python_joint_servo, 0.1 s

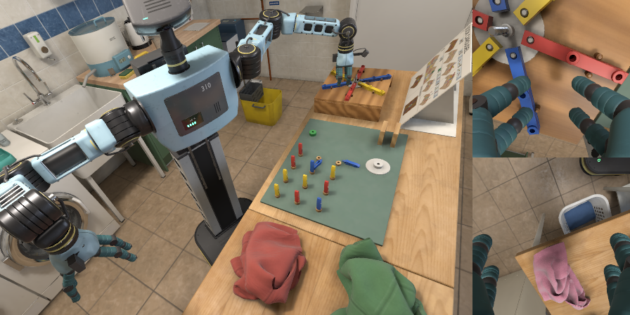R joints -51 85 69 114 -86 107 110, 360 -440 258, 0 0 -100, 0 100 0, 112, tips 19 -66 131, 19 66 131, -19 66 131, -19 -66 131. L joints 79 127 -94 89 -84 78 -86, 138 686 137, -1 1 -100, 69 -73 -2, 39, tips 19 27 131, 19 -28 131, -19 -28 131, -19 27 131. Torso joints 725. Base. Camera 802 -257 776, -66 32 -68, 58 79 -19
right.servo_j([-0.890, 1.481, 1.198, 1.983, -1.499, 1.874, 1.915])
right.gripper.move(0.112)
right.move_thumb(0.019, -0.066, 0.131)
right.move_index(0.019, 0.066, 0.131)
right.move_middle(-0.019, 0.066, 0.131)
right.move_ring(-0.019, -0.066, 0.131)
left.servo_j([1.376, 2.223, -1.634, 1.547, -1.461, 1.353, -1.504])
left.gripper.move(0.039)
left.move_thumb(0.019, 0.027, 0.131)
left.move_index(0.019, -0.028, 0.131)
left.move_middle(-0.019, -0.028, 0.131)
left.move_ring(-0.019, 0.027, 0.131)
torso.move(0.725)
base.move(0.000, 0.000, 0.000)

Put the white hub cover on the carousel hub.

right.servo_j([-0.889, 1.482, 1.199, 1.982, -1.498, 1.875, 1.915])
left.servo_j([1.362, 2.149, -1.587, 1.686, -1.486, 1.375, -1.477])
left.gripper.move(0.040)
left.move_thumb(0.019, 0.028, 0.131)
left.move_index(0.019, -0.029, 0.131)
left.move_middle(-0.019, -0.027, 0.131)
left.move_ring(-0.019, 0.028, 0.131)
